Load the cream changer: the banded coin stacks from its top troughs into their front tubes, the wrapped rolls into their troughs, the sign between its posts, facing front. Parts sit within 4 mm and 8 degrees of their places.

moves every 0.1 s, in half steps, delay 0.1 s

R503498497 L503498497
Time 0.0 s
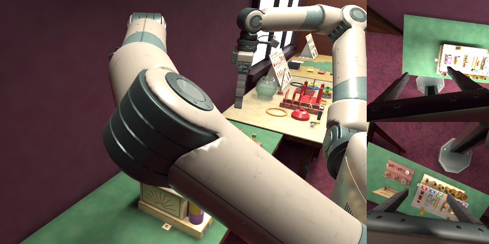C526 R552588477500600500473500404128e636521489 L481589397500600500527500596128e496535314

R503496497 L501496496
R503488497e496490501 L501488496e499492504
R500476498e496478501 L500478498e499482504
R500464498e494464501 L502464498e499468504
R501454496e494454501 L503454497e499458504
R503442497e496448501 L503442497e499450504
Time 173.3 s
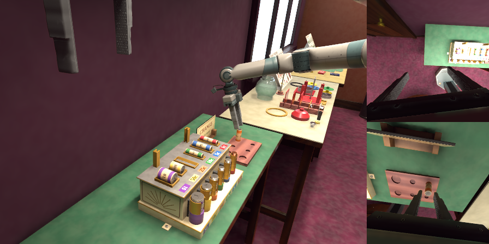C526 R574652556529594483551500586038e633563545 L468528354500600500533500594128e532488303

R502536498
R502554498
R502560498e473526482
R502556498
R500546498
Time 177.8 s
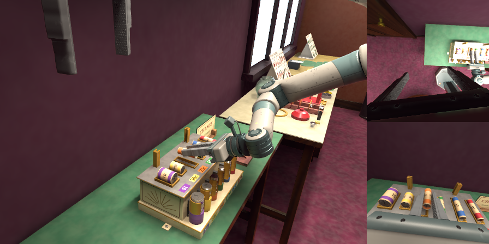C526 R505629455421539548552500586024e591589501 L468528353500600500533500594128e532488303

R500510498
hold
hold
hold
hold
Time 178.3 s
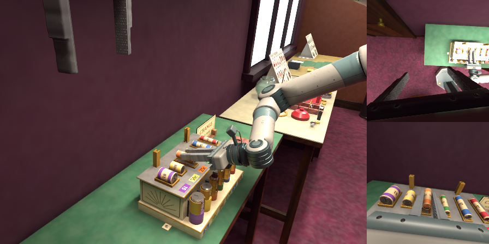C526 R504631454419534548551500586024e592592498 L468528353500600500533500594128e532488303

R504498501502500500500
hold
hold
R503504503
R503510503
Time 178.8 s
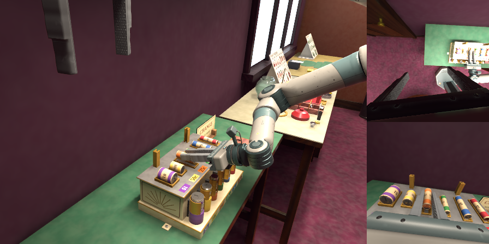C526 R504631454419534548551500586024e592592498 L468528353500600500533500594128e532488303

R503516503
R504518501500500500510
R504514501
hold
hold
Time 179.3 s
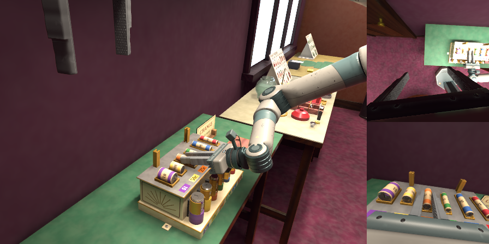C526 R504635454419534548551500586024e592593498 L468528353500600500533500594128e532488303

hold
hold
hold
hold
hold
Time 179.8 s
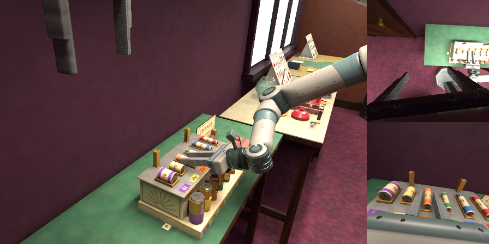C526 R505635454419534548551500586034e592594498 L468528353500600500533500594128e532488303

hold
R505498503
R505498505
hold
hold
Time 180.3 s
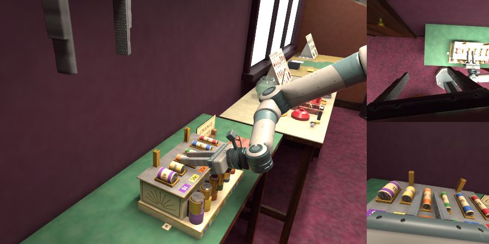C526 R505635454419534548551500586034e593594498 L468528353500600500533500594128e532488303

hold
hold
hold
hold
hold
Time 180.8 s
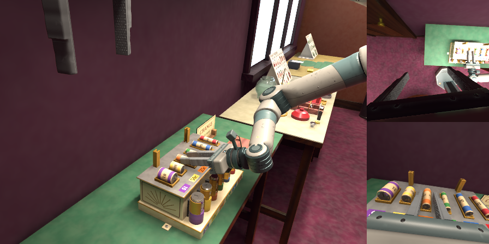C526 R505635455419534548551500586034e593594498 L468528353500600500533500594128e532488303

hold
hold
hold
R509466498e489482506
R512434501498502500500
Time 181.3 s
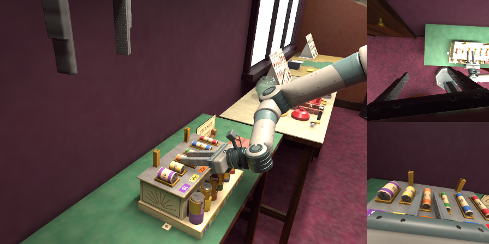C526 R505635455419534548551500586034e593594498 L468528353500600500533500594128e532488303

R518418518495510495500
R523424544490520488500
R526448567488530481500
R527468584484536478500
R527486592480540477500
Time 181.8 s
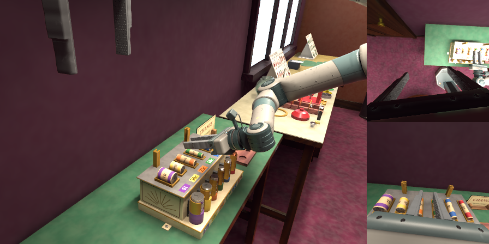C526 R508622461428542555560500580034e591588502 L468528353500600500533500594128e532488303

R526492596478540479500
R526494596478540479500
R528494596478540481500
R528496596475542482500
R528496596473542482500
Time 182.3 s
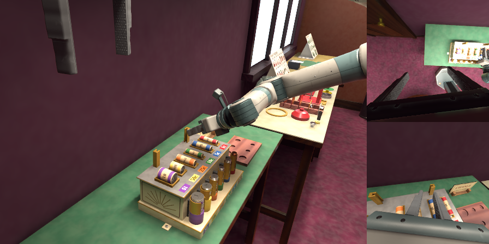C526 R513620480452561564580500560034e593585507 L468528353500600500533500594128e532488303

R526496596473540484500e512478531
R526494594472540486500e511472535
R526494594472540488500e514470538
R526494594472540490500e517472536
R526496596471540492500e517462543
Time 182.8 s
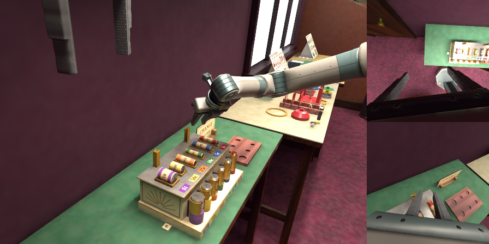C526 R518620499478577560594500535034e596581514 L468528353500600500533500594128e532488303

R526498596471540494500e518448549
R526500596470540495500e521440554
R526504594468540497492e523434554
R526508594467540499500e527436553
R528512594467540499500e529450545
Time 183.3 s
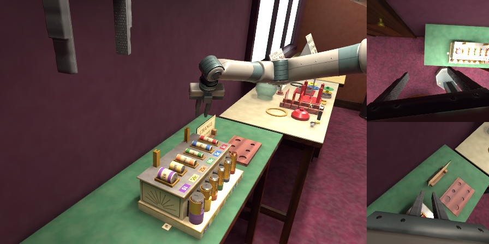C526 R522621519497589546600500508026e600572524 L468528353500600500533500594128e532488303

R528518594469540501500e533468538
R529524592469540503500e533490528
R527532592470540506500e532500521
R527540592470540508500
R528546594471540510500
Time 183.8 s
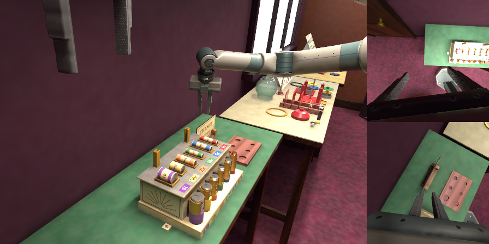C526 R527626538506597525598499479026e608565532 L468528354500600500533500594128e532488303

R529552592471540512500
R527560590473540512500
R527568584475536513500
R519568562481528510500
R514560540
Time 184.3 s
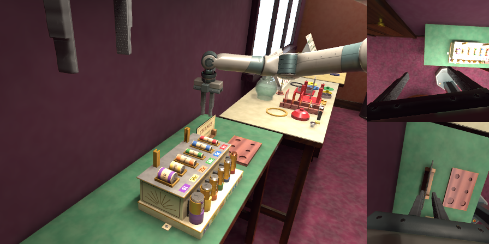C526 R532636555503600505590499456026e614568535 L468528354500600500533500594128e532488303

R506540518497508503500
hold
hold
hold
hold
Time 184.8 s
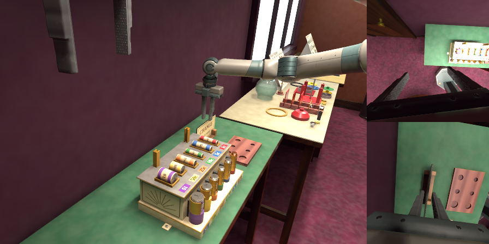C526 R533644560501600500586500449026e615570534 L468528354500600500533500594128e532488303

hold
hold
hold
R501496494
hold
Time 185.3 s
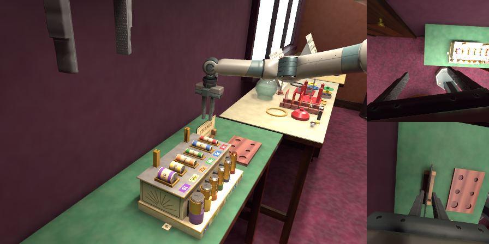C526 R533644560501600501586500449026e615571534 L468528354500600500533500594128e532488303

hold
hold
hold
R502516498
R502534498
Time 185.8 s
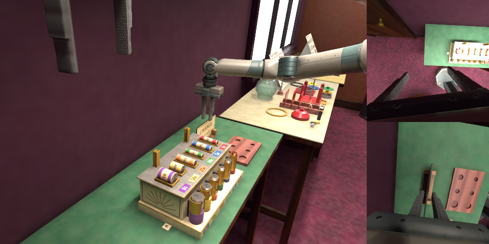C526 R533644560501600501586500449026e615571534 L468528354500600500533500594128e532488303

R503546497
R502544498
R502528498
R502514498
R502504498500500502500
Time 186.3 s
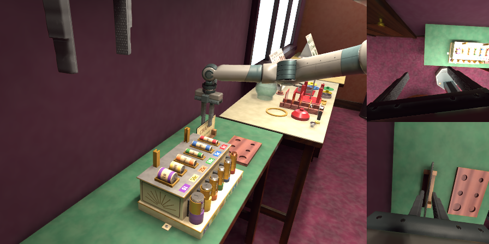C526 R533652559501600500586500449026e614574532 L468528354500600500533500594128e532488303

R502500498500500502474
hold
hold
hold
hold
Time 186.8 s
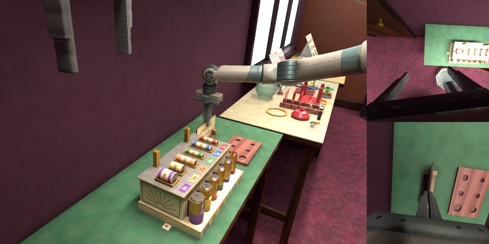C526 R533653560500600500586500449005e614574532 L468528354500600500533500594128e532488303

hold
hold
R502468498
R502438498
R502402498
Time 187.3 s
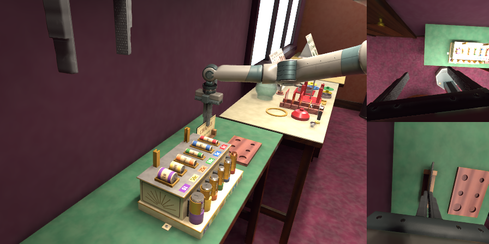C526 R533651559500600500586500449005e614574532 L468528354500600500533500594128e532488303

R503380495
R496366481
R488366461
R473378435
R464392412
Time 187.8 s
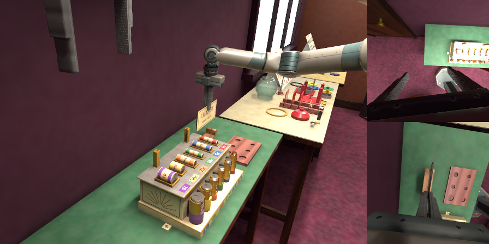C526 R532628556500600500586500449005e616566537 L468528354500600500533500594128e532488303

R456404394
R454414385
R452422381e437472470
R451428377e437456472
R450436374e435448469
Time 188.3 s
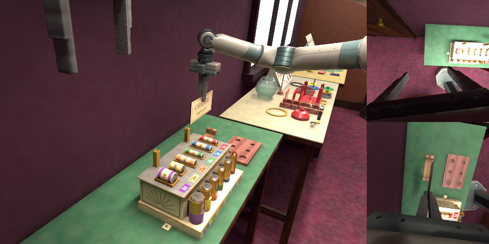C526 R523610535500600501586500449005e608561534 L468528354500600500533500594128e532488303

R450444372498500500500e432446465
R447454370e430452456
R447464368498500502500e428468447
R446472365498500502500e426480437
R446480363e424488428
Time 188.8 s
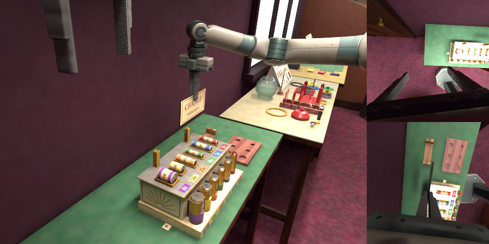C526 R512601509500600500586500449005e595552527 L468528354500600500533500594128e532488303

R446488363498500502500
R444492363
R446496365497500503500
R448500372
R459506397
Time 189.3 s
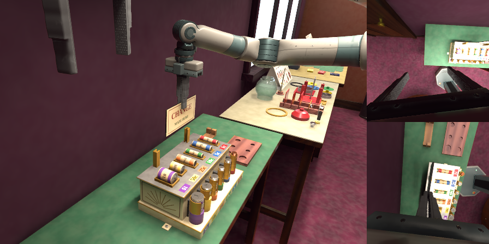C526 R500599482499600498586500449005e581550512 L468528353500600500533500594128e532488303

R472512424498500502500
R487512458
hold
hold
hold
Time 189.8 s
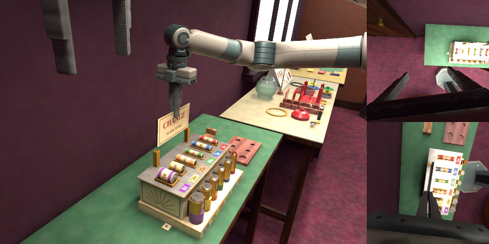C526 R495602469499600498586500449005e574551502 L468528353500600500533500594128e532488303

hold
hold
hold
hold
R503496503
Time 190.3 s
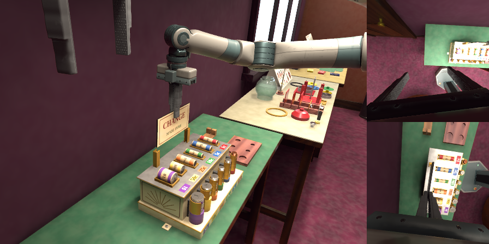C526 R495602469499600497586500449005e574552501 L468528353500600500533500594128e532488303

hold
hold
hold
R504500501
R504506501
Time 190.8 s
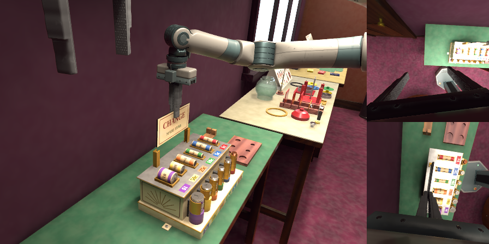C526 R495602469499600497586500449005e574552502 L468528353500600500533500594128e532488303

R504508501
R504508501
hold
R502502502
R500500502
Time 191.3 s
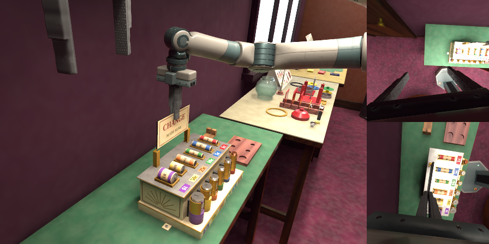C526 R495603469499600498586500449005e574553501 L468528353500600500533500594128e532488303

R499500504
R501502504
R507500508
R507500506502500498500
R507500504
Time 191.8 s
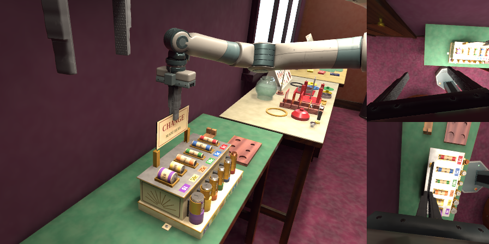C526 R494604470499600497586500449005e574553501 L468528353500600500533500594128e532488303

R506500499
R506500499502500498500
R506498499502498498500
R506498499502498498500
R504500499502500498500
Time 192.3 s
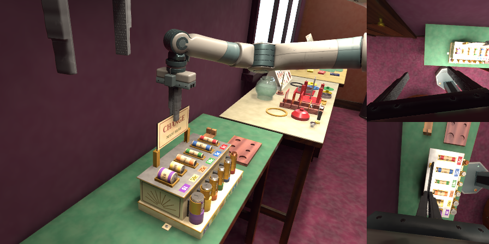C526 R495605470499600499586500449005e574553501 L468528353500600500533500594128e532488302

R502502498
R502502498502500498500
hold
hold
hold
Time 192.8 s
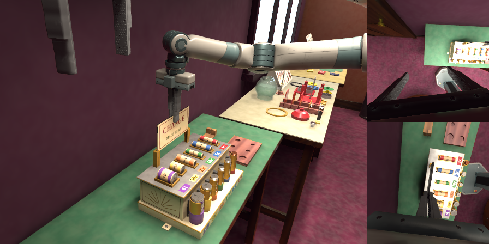C526 R494606469500600500586500449005e573553500 L468528353500600500533500594128e532488303

R504510501
R504526501
R504538501
R504542501
R504544501
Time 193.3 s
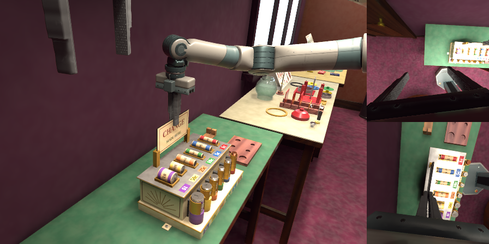C526 R494610469500600500586500449005e574555500 L468528353500600500533500594128e532488303

R504542501
R504536501
R504532501500500500519
R504520501
hold
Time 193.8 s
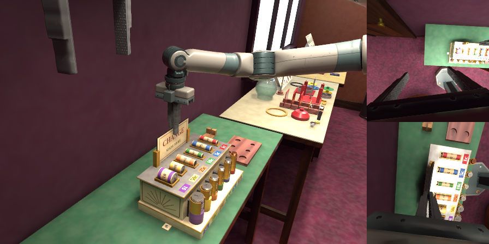C526 R494619469500600500586500449021e574560499 L468528353500600500533500594128e532488303

hold
hold
hold
R504476501
R504450499500500500540e492468500
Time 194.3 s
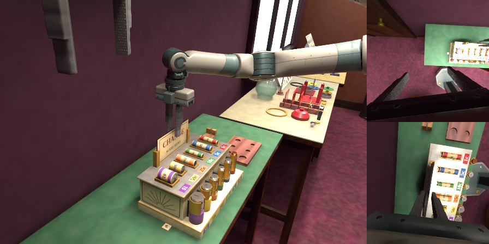C526 R494620469500600500586500449024e574560499 L468528353500600500533500594128e532488303

R509420498500500500540
R516404493500500500540
R525400487500500500511e495452511
R530406486e498440518
R529424488e500448516
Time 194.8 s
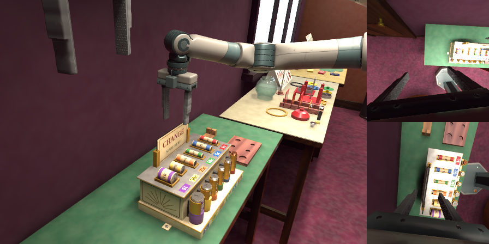C526 R497604468500600500586500449070e574553501 L468528353500600500533500594128e532488303

R524444491e497450512
R516466493e497468503
hold
hold
hold
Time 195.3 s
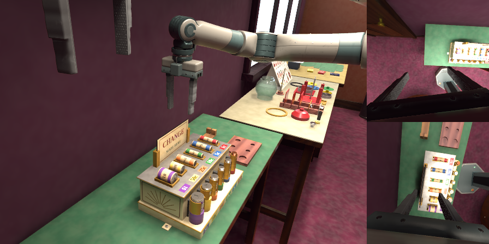C526 R500595466500600500586500449070e574544504 L468528353500600500533500594128e532488303

hold
hold
hold
hold
hold
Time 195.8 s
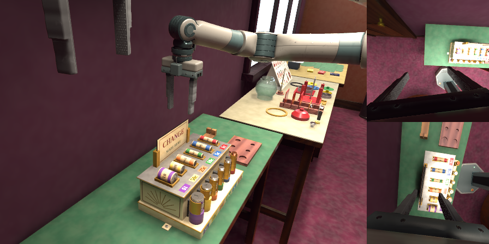C526 R500595466500600500586500449070e574544504 L468528353500600500533500594128e532488303

R504498501
hold
hold
hold
hold
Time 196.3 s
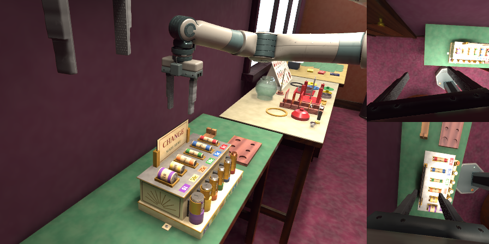C526 R500595466500600500586500449070e574544504 L468528353500600500533500594128e532488303

hold
hold
hold
hold
hold
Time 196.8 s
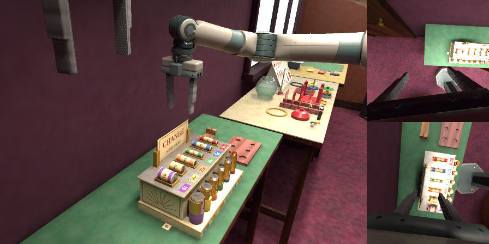C526 R500595466500600500586500449070e574544504 L468528353500600500533500594128e532488303

hold
hold
hold
hold
hold
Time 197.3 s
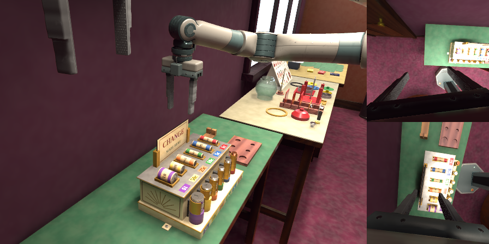C526 R500595466500600500586500449070e574544504 L468528353500600500533500594128e532488303

hold
hold
hold
hold
hold
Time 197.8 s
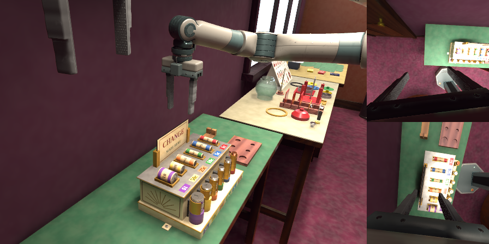C526 R500595466500600500586500449070e574544504 L468528353500600500533500594128e532488303

hold
hold
hold
hold
hold
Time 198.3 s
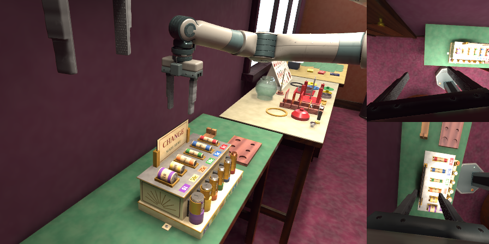C526 R500595466500600500586500449070e574544504 L468528353500600500533500594128e532488303

hold
hold
hold
hold
hold
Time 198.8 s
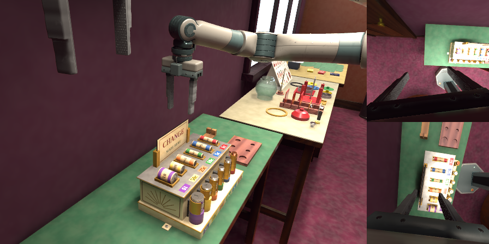C526 R500595466500600500586500449070e574544504 L468528353500600500533500594128e532488303

hold
hold
hold
hold
hold
